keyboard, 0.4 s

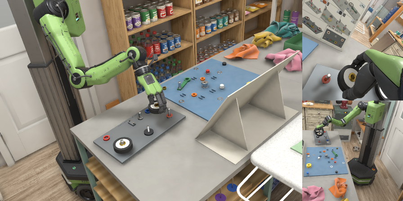R -53 657 981, 0 100 0, 46 0 -89, 67, tips 16 7 125, 24 89 126, 6 88 125, -10 43 55. Base. Camera 760, -6 54 84, 99 12 0

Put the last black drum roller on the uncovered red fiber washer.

> d20 f2 w15 q6 x15 middle 0 -1 1
